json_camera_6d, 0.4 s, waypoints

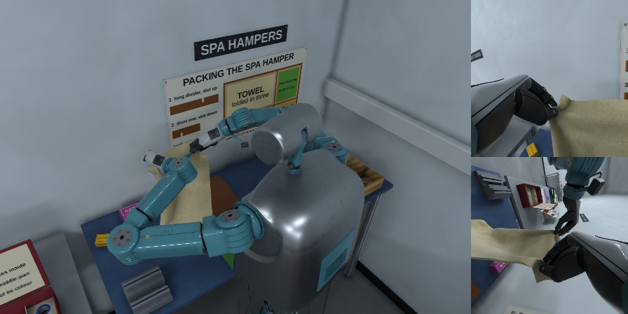R -143 -32 1379, -48 35 80, -79 23 -57, 3, tips 19 40 123, 21 58 125, 4 57 124. L -291 19 1305, -20 18 96, 90 43 11, 0, tips 15 -41 122, 21 -56 125, 4 -54 124. Base. Camera 1200, 2 -80 -60
{"right": {"position": [-0.143, -0.032, 1.379], "rotation": [0.387, 0.907, -0.164, -0.788, 0.233, -0.570], "gripper": 0.003, "thumb": [0.019, 0.040, 0.123], "index": [0.021, 0.058, 0.125], "middle": [0.004, 0.057, 0.124]}, "left": {"position": [-0.291, 0.019, 1.305], "rotation": [0.395, -0.886, 0.243, 0.897, 0.429, 0.107], "gripper": 0.000, "thumb": [0.015, -0.041, 0.122], "index": [0.021, -0.056, 0.125], "middle": [0.004, -0.054, 0.124]}, "base": [0.000, 0.000, 0.000]}

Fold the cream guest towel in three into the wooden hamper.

{"right": {"position": [-0.096, -0.124, 1.387], "rotation": [0.414, 0.910, -0.007, -0.660, 0.294, -0.691], "gripper": 0.000, "thumb": [0.017, 0.050, 0.119], "index": [0.020, 0.049, 0.121], "middle": [0.004, 0.054, 0.123]}, "left": {"position": [-0.225, -0.056, 1.291], "rotation": [0.461, -0.868, 0.184, 0.843, 0.493, 0.214], "gripper": 0.000, "thumb": [0.017, -0.051, 0.119], "index": [0.020, -0.047, 0.122], "middle": [0.004, -0.052, 0.123]}, "base": [0.000, 0.000, 0.000]}
